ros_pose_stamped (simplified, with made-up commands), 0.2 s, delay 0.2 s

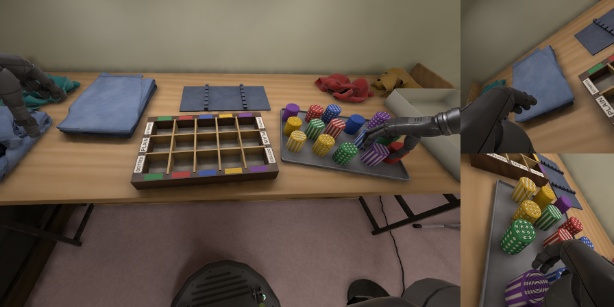R 392 -557 63, 0 -1 -100, 77 64 -1, 56, tips 15 11 125, 24 82 126, 6 83 126, -10 40 66, -21 39 60. L 496 283 237, 0 0 -100, -100 0 0, 96, tips 15 12 123, 21 -106 124, 4 -106 125, -13 -107 122, -28 -104 102. Base. Head -11 43. Camera 152 -18 468, 60 -14 -79, -19 -98 3
right_pose: {position: {x: 0.3917, y: -0.5572, z: 0.0630}, orientation: {x: -0.423, y: -0.906, z: 0.004, w: 0.001}}
right_gripper: {position: 0.0564}
right_thumb: {thumb_x: 0.0149, thumb_y: 0.0111, thumb_z: 0.1247}
right_index: {index_x: 0.0240, index_y: 0.0820, index_z: 0.1256}
right_middle: {middle_x: 0.0063, middle_y: 0.0830, middle_z: 0.1256}
right_ring: {ring_x: -0.0097, ring_y: 0.0404, ring_z: 0.0657}
right_little: {little_x: -0.0211, little_y: 0.0388, little_z: 0.0598}
left_pose: {position: {x: 0.4963, y: 0.2830, z: 0.2373}, orientation: {x: 0.707, y: -0.707, z: -0.001, w: 0.001}}
left_gripper: {position: 0.0960}
left_thumb: {thumb_x: 0.0151, thumb_y: 0.0120, thumb_z: 0.1231}
left_index: {index_x: 0.0211, index_y: -0.1057, index_z: 0.1242}
left_middle: {middle_x: 0.0040, middle_y: -0.1062, middle_z: 0.1253}
left_ring: {ring_x: -0.0125, ring_y: -0.1069, ring_z: 0.1215}
left_little: {little_x: -0.0281, little_y: -0.1044, little_z: 0.1022}
base: {forward: 0.0000, left: 0.0000, turn_left: 0.000}
head: {pan: -0.197, tilt: 0.753}

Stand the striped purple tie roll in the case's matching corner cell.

right_pose: {position: {x: 0.3916, y: -0.5569, z: 0.0575}, orientation: {x: -0.423, y: -0.906, z: 0.004, w: 0.000}}
right_gripper: {position: 0.0425}
right_thumb: {thumb_x: 0.0149, thumb_y: 0.0191, thumb_z: 0.1248}
right_index: {index_x: 0.0241, index_y: 0.0733, index_z: 0.1256}
right_middle: {middle_x: 0.0062, middle_y: 0.0736, middle_z: 0.1256}
right_ring: {ring_x: -0.0097, ring_y: 0.0404, ring_z: 0.0667}
right_little: {little_x: -0.0211, little_y: 0.0398, little_z: 0.0598}
left_pose: {position: {x: 0.4964, y: 0.2829, z: 0.2373}, orientation: {x: 0.707, y: -0.707, z: 0.000, w: 0.001}}
base: {forward: 0.0001, left: -0.0002, turn_left: 0.000}
